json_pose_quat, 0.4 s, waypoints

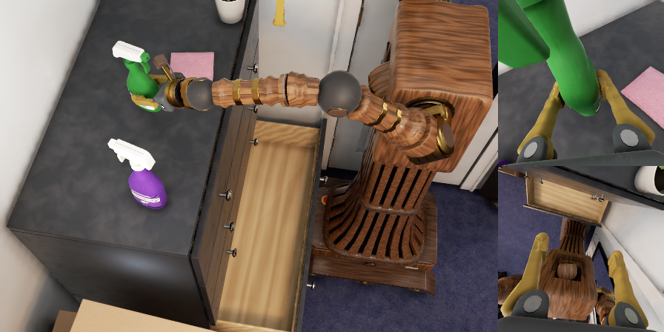R 433 8 1060, 0 0 -100, 0 -100 0, 100. L 736 234 950, 79 -33 -51, -34 -94 8, 50. Camera 328 1025 2047, 10 -49 -87, -99 -17 -1
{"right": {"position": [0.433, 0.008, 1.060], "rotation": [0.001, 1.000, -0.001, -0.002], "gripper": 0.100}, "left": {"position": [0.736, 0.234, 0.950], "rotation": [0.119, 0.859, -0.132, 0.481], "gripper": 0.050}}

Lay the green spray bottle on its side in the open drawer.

{"right": {"position": [0.432, 0.008, 1.060], "rotation": [0.001, 1.000, -0.001, -0.001]}, "left": {"position": [0.629, 0.198, 0.975], "rotation": [0.231, 0.884, -0.135, 0.382], "gripper": 0.043}}
